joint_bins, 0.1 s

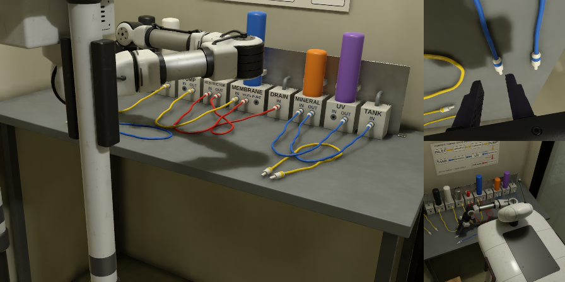R joints 42 93 -87 130 102 -61 -14, 561 253 66, -8 49 -87, -99 -17 0, 30. Torso joints 590. Base. Camera -470 -717 479, 81 46 -36, 51 -86 4

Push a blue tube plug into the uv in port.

127 125 124 129 123 130 128 42 128 128 128 128
